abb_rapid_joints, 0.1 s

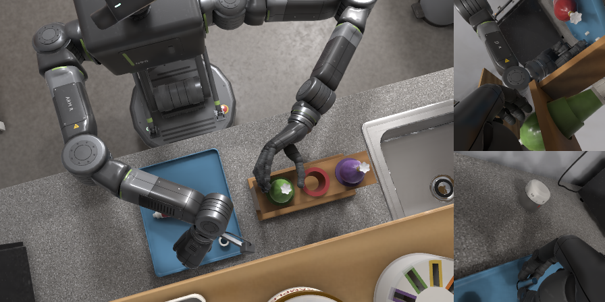R joints 110 -3 -97 53 -112 100 -77, 637 -13 947, 0 0 -100, 64 -77 0, 7, tips 15 37 124, 24 58 125, 6 61 125, -10 40 64, -21 39 57. L joints 89 81 -71 124 115 -5 -109, 534 222 1110, 99 -14 4, 15 99 -6, 65, tips 14 -8 124, 21 -90 125, 4 -86 125, -13 -86 122, -28 -88 109. Torso joints 199. Base. Camera 563 91 1913, -17 4 -99, 26 97 -1
T_ROB_R: MoveAbsJ [109.7,-3.3,-97.3,53.2,-111.9,99.9,-77.5], vmax, fine, tool0;
T_ROB_R: g_MoveTo 6.8;
T_ROB_R: Set_thumb [14.9,37.4,124.1];
T_ROB_R: Set_index [23.9,57.7,125.4];
T_ROB_R: Set_middle [6.3,60.6,124.8];
T_ROB_R: Set_ring [-9.7,40.0,63.6];
T_ROB_R: Set_little [-21.2,39.3,57.5];
T_ROB_L: MoveAbsJ [88.8,80.5,-71.4,124.0,114.6,-5.3,-109.3], vmax, fine, tool0;
T_ROB_L: g_MoveTo 65.1;
T_ROB_L: Set_thumb [14.4,-7.6,124.0];
T_ROB_L: Set_index [20.8,-89.5,125.4];
T_ROB_L: Set_middle [4.2,-85.8,125.0];
T_ROB_L: Set_ring [-12.5,-86.1,121.6];
T_ROB_L: Set_little [-28.0,-88.1,108.9];
Set_torso [199.1];
Set_base [0.0,0.0,0.0];

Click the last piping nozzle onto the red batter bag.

T_ROB_R: MoveAbsJ [111.9,-2.8,-96.4,53.7,-111.1,100.8,-78.6], vmax, fine, tool0;
T_ROB_R: g_MoveTo 0.0;
T_ROB_R: Set_thumb [15.9,48.4,120.7];
T_ROB_R: Set_index [22.9,51.9,123.5];
T_ROB_R: Set_middle [6.3,54.6,122.8];
T_ROB_R: Set_ring [-9.7,40.0,60.6];
T_ROB_R: Set_little [-20.3,40.0,55.8];
T_ROB_L: MoveAbsJ [97.1,83.9,-79.2,128.1,98.8,-4.6,-90.2], vmax, fine, tool0;
T_ROB_L: g_MoveTo 63.3;
T_ROB_L: Set_thumb [15.0,-8.0,124.2];
T_ROB_L: Set_index [20.8,-86.0,125.4];
T_ROB_L: Set_middle [4.2,-86.6,125.2];
T_ROB_L: Set_ring [-12.6,-86.4,121.6];
T_ROB_L: Set_little [-27.8,-88.1,108.9];
